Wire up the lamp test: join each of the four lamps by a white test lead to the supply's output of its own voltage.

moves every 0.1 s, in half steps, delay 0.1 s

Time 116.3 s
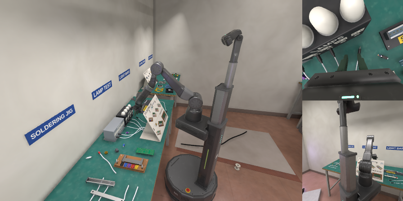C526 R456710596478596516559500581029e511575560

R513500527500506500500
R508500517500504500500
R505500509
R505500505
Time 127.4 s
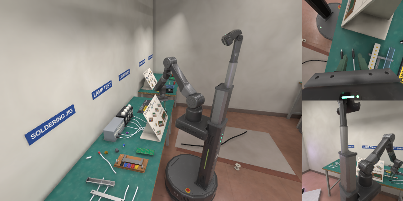C526 R531710633503595469401500489033e543573607

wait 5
R500500498
hold
hold
hold
R500512498502502500500
R500528496504502500500
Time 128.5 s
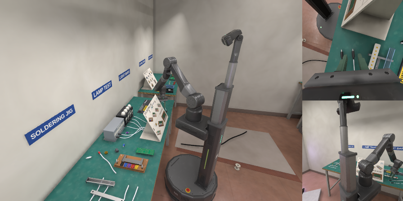C526 R531711633503595469401500489033e542574607

R500540496504502501500
R500544498506502501500
R500540498
R500530498
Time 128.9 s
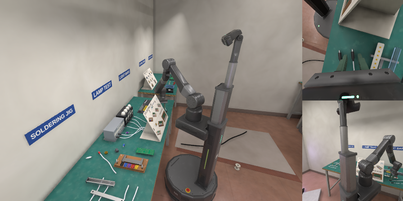C526 R531719632503596472400500490033e540578610

R500520498
R502512498
R502506498
R500504500
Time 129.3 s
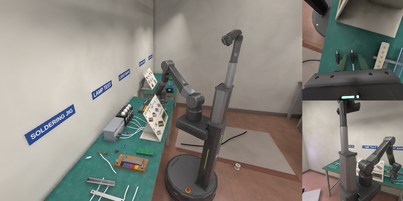C526 R531724632503596473400500490033e538582612

hold
R500500500500500500468
hold
hold
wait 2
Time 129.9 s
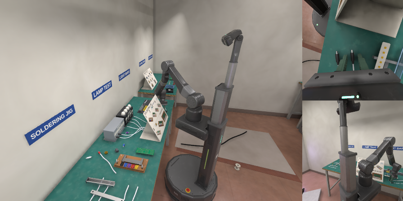C526 R531724632503596472400500490032e538583612

hold
hold
hold
hold
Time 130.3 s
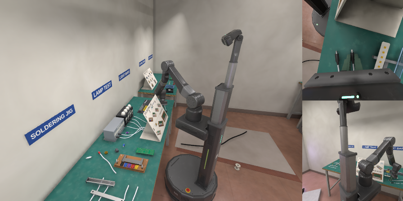C526 R530724632503596472400500490011e538583612

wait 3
R502484498
R502466498
R502442498502502500500
R502424498502506500500
R502406498502512502500
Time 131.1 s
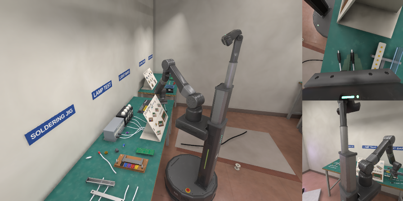C526 R531718632503596473400500491011e540577609

R502396500504520501500
R504392501504528501500
R504392501504532501500
R502392502504536501500
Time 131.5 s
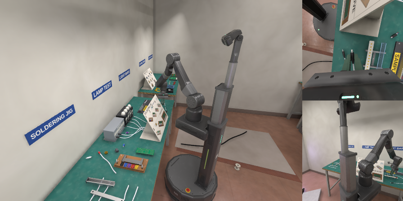C526 R531696633498597476400499505011e550562598

R502392500504538503500
R502392500504540503500
R502390502504540503500
R502390502503540506500
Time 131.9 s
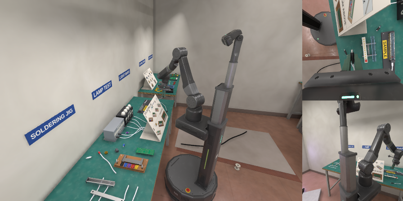C526 R531673633490598481406496533011e562549584

R504392501501540506500
R504392501501538506500
R502392502501538508500
R502392500499540508500
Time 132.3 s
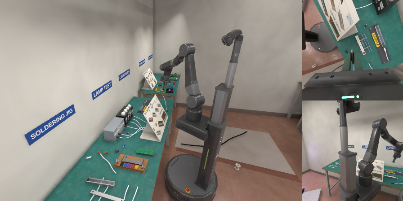C526 R532650634481597487420492559011e574540570

R502390502499540508500
R502390502497538508500
R502392502497538508500
R502392502497538508500
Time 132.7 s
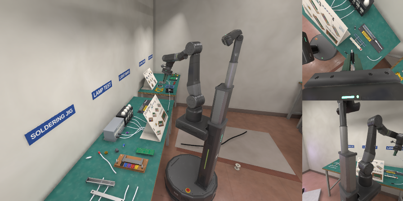C526 R532626634472596494441488580011e583536558

R504390501495538511500
R504390501496538513500
R502392504494538513500
R502392502494536513500
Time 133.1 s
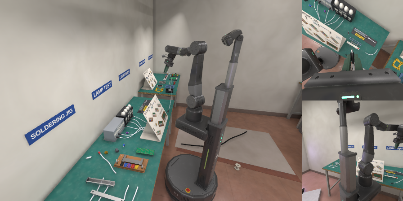C526 R533600635463593501471487595011e590535548

R502392502494536513500
R502390502492536513500
R502392502490536513500
R502400504492534513500
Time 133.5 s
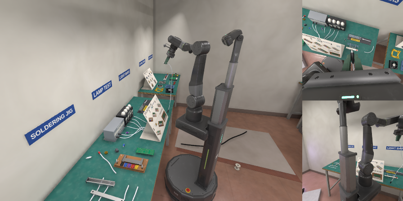C526 R534579636456590506495491599011e592535545

R502412502494530513500
R502430500493522511500
R500448500495516507500
R500468502497510504500
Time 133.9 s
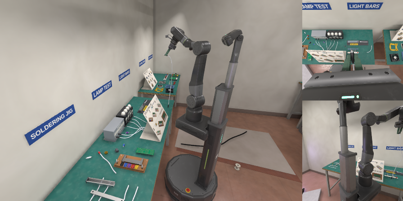C526 R534559636450586512519498598011e592535544

R500480500499506504500
R500488500498504502500
R500492498
hold
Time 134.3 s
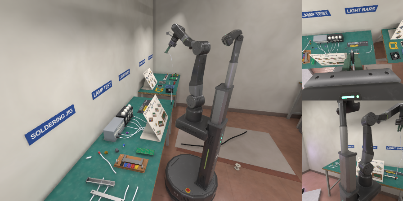C526 R534555636448585513523500597011e592535545

hold
hold
hold
hold
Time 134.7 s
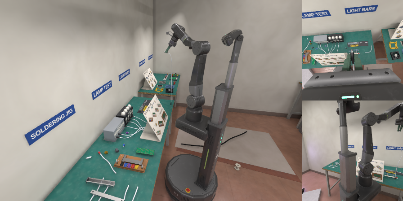C526 R534554636449585513524500597011e592535545

hold
hold
hold
hold
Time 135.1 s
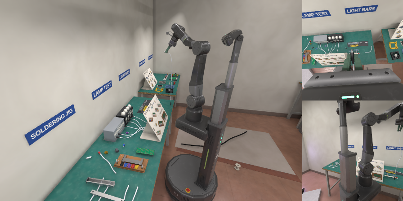C526 R534554636449585513523500597011e592535545

hold
hold
R484500498
R463500497500500502500
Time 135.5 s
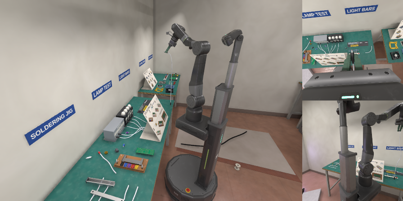C526 R534554636449585513523500597011e592535545

R441500495
R425500495500500504500
R407500496501500506500
R396500493501500506500
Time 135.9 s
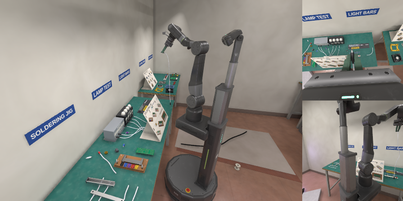C526 R523555636447584513524500597011e590535548

R390500492502500504500
R390500492503500506500
R390500494501500506500
R392498491501500506500
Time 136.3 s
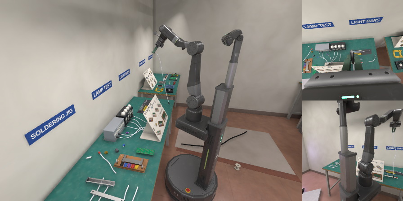C526 R500555635445582514524500597011e582536553

R394500487501500506500
R395502483
R399504479500500504500
R400506474500500504500
